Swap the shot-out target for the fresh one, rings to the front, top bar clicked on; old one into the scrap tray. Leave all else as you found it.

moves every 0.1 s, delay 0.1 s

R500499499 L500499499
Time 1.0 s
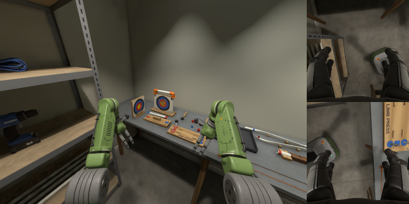C524 R569619365485598513562499579126t518426647i518574647m482574647r482426647e563586287 L450619374510598516578502437126t518574647i518426647m482426647r482574647e449594296 E512524

E495510
E484535
E470567
E460591
E458596
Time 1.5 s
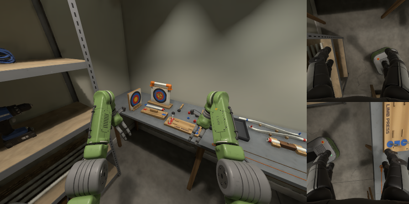C531 R562616369485598512558499582126t518426647i518574647m482574647r482426647e560584291 L443617372510598516581502441126t518574647i518426647m482426647r482574647e445591295 E509530

E466577
hold
hold
hold
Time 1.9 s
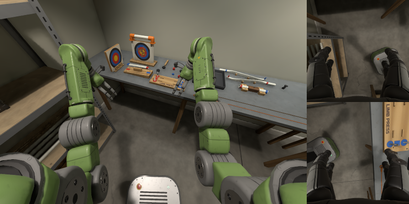C550 R540609381483598510545499589126t518426647i518574647m482574647r482426647e549577303 L422609366507598517589502454126t518574647i518426647m482426647r482574647e436584289 E501550

hold
hold
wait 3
R501496498e500497501 L501495498e500497501
R501490498e500491501 L501490498e500491501
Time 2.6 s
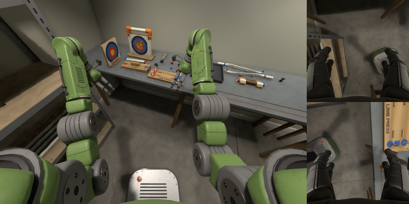C552 R539609381483598510544499590126t518426647i518574647m482574647r482426647e549576304 L420609365507598517589502455126t518574647i518426647m482426647r482574647e435584289 E500552

R501484498e500486501 L500484499e500486502
R500481499e500482502 L500481499e500482502
R500477499e500478502 L500477499e500478502
R500472499e500474502 L501472499e500474502
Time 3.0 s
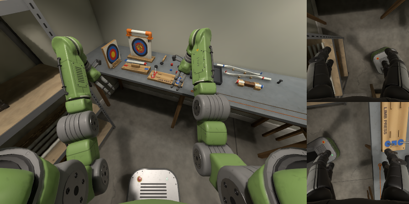C552 R539608381483598510544499590126t518426647i518574647m482574647r482426647e549577304 L420609365507598518589502455126t518574647i518426647m482426647r482574647e435585289 E500552

R501471498e500473502 L501471499e500474502
R501473498e500474502 L500473498e500475502
R500475499e500475502 L500475498e500476502
R500476499e500476502 L500476499e500476502
